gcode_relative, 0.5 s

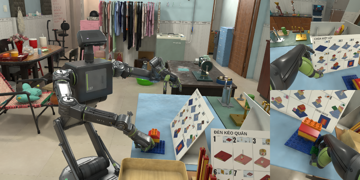R 612 -36 10, -14 22 -97, 80 61 2, 16, tips 17 25 107, 18 67 108, 6 45 62, -10 43 56, -22 42 51. L 498 315 247, 49 -41 -77, -64 -77 0, 54, tips 15 0 124, 15 -94 125, 6 -43 74, -10 -40 66, -22 -39 59. Base. Camera 1384 -833 739, -69 64 -33, 67 74 3

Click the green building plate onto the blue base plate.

T1 G91 G1 X-0.5 Y0.7 Z5.5 A0.0 B0.0 C0.0 S0.5
T2 G91 G1 X0.7 Y0.1 Z-0.4
